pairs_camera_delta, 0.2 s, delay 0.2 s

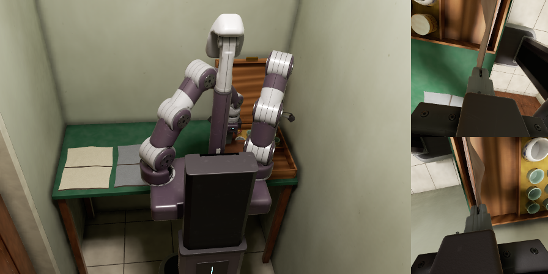R 271 9 1720, -7 74 66, -12 -67 74, 2. L 100 14 1700, -6 75 66, 13 67 -73, 2. Base. Camera 1350, 6 -75 -66

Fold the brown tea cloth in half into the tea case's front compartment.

R: position x=+52 y=+29 z=+6 rotation rx=-0.2 ry=+0.4 rz=-0.5 grip=-2 | L: position x=+53 y=+30 z=+6 rotation rx=-0.1 ry=+0.3 rz=-0.2 grip=-2 | base forward=+0 left=+0 turn_left=+0.0
